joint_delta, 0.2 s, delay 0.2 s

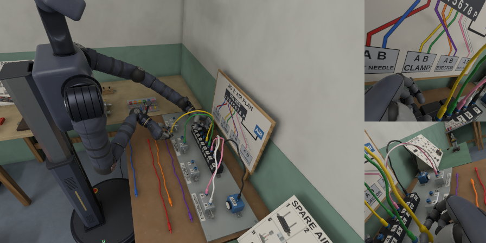R joints -3 -2 -47 104 -73 -103 152, 431 -119 130, 86 -19 -48, -21 -98 0, 0, tips 19 35 106, 19 55 108, 7 44 63, -10 43 56, -22 42 51. L joints 63 3 -101 42 1 24 133, 613 -155 112, -27 -81 -52, -92 38 -11, 10, tips 17 -29 106, 17 -65 108, 6 -43 74, -10 -41 65, -22 -40 58. Torso joints 787. Base. Camera 97 -815 843, 38 68 -63, 89 -46 4

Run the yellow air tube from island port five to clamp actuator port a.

R590503473430569465527500t502519489i505481485r500500500l500500500 L529639494610499535504501t500500500i500500500m500500500r500500500l501500501 B500500500
